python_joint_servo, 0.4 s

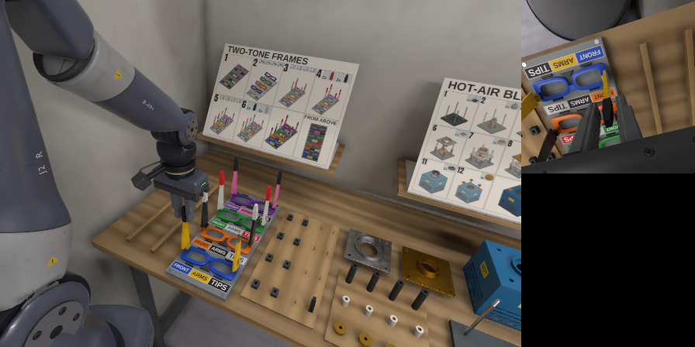R joints 31 19 113 0 48 3, 338 -164 128, 1 -1 -100, 56 83 0, 22. Torso joints 494. Camera -154 -221 568, 81 -19 -55, -18 -98 8
arm.servo_j([0.533, 0.328, 1.971, -0.001, 0.832, 0.058])
arm.gripper.move(0.022)
torso.move(0.494)

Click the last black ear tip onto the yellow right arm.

arm.servo_j([0.534, 0.260, 1.939, -0.001, 0.932, 0.057])
